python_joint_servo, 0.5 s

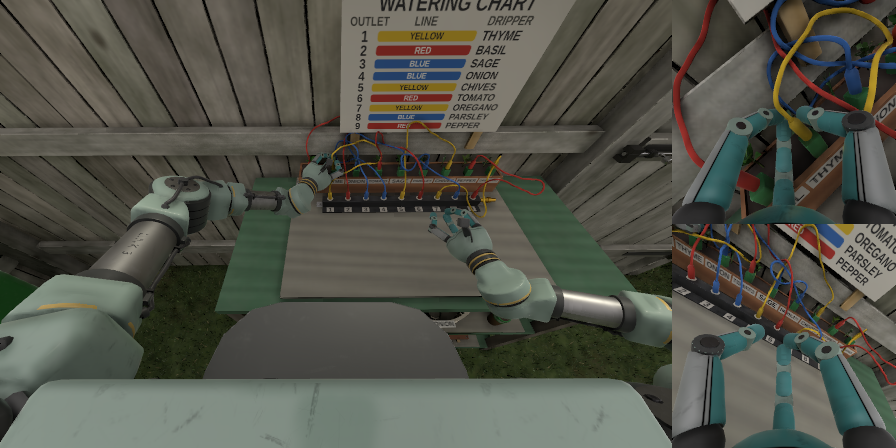R joints 39 72 -84 134 -18 -71 -147, 481 -301 162, 97 10 -22, 10 -99 0, 17, tips 0 -34 147, 8 4 147, -6 4 146. L joints 74 16 -115 69 -27 -49 -125, 748 17 140, 91 -40 -9, -41 -91 -6, 11, tips 0 24 142, 8 -4 147, -6 -4 146. Torso joints 424. Base. Head 0 53. Camera 100 -3 631, 60 0 -80, 0 -100 0
right.servo_j([0.679, 1.254, -1.460, 2.343, -0.314, -1.240, -2.562])
right.gripper.move(0.017)
right.move_thumb(0.000, -0.034, 0.147)
right.move_index(0.008, 0.004, 0.147)
right.move_middle(-0.006, 0.004, 0.146)
left.servo_j([1.284, 0.287, -2.002, 1.204, -0.467, -0.857, -2.180])
left.gripper.move(0.011)
left.move_thumb(0.000, 0.024, 0.142)
left.move_index(0.008, -0.004, 0.147)
left.move_middle(-0.006, -0.004, 0.146)
torso.move(0.424)
base.move(0.000, 0.000, 0.000)
head.move(-0.002, 0.921)

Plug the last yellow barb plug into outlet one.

right.gripper.move(0.016)
right.move_thumb(0.000, -0.034, 0.146)
right.move_index(0.007, 0.004, 0.147)
right.move_middle(-0.005, 0.003, 0.146)
left.servo_j([1.283, 0.288, -2.003, 1.203, -0.470, -0.856, -2.179])
left.gripper.move(0.018)
left.move_thumb(0.000, 0.036, 0.147)
left.move_index(0.006, -0.003, 0.146)
left.move_middle(-0.005, -0.003, 0.145)
head.move(0.000, 0.920)
